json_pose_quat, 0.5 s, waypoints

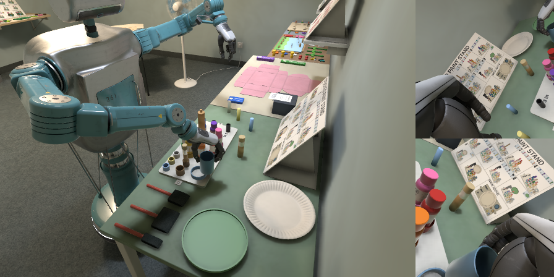R 572 -54 870, 1 1 -100, 81 59 1, 45, tips 15 15 124, 21 74 125, 4 75 125. L 448 386 1073, 0 0 -100, -93 38 0, 12, tips 15 -28 124, 15 -66 125, 6 -43 74. Base. Camera 854 -592 1419, -37 71 -61, 89 45 -1
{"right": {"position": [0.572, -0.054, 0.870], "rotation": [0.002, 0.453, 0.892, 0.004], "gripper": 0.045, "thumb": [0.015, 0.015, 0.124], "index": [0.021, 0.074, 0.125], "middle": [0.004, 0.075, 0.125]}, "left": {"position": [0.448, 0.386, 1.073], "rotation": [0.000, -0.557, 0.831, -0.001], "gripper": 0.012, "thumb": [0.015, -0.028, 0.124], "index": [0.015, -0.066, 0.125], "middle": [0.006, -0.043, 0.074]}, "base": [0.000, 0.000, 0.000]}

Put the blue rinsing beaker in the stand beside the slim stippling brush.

{"right": {"position": [0.536, -0.053, 0.856], "rotation": [-0.001, 0.474, 0.881, 0.000], "gripper": 0.030, "thumb": [0.016, 0.029, 0.122], "index": [0.020, 0.065, 0.124], "middle": [0.004, 0.070, 0.124]}, "left": {"rotation": [0.001, -0.557, 0.831, 0.001], "gripper": 0.013, "thumb": [0.016, -0.028, 0.124], "index": [0.015, -0.066, 0.126], "middle": [0.006, -0.044, 0.074]}, "base": [0.001, 0.000, 0.000]}
